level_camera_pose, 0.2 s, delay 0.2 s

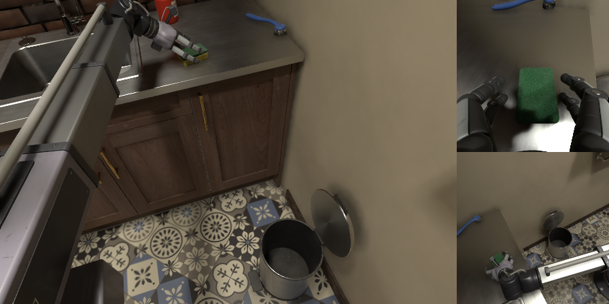R -164 465 878, 62 68 39, 53 0 -85, 92, tips 18 -54 147, 18 54 147, -18 54 147, -18 -54 147. Camera 1410, -5 76 65, 100 7 0
R459616470562568539553500415092t500500500i500500500m500500500r500500500

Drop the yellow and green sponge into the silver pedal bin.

R460617469560570538553500415092t500499500
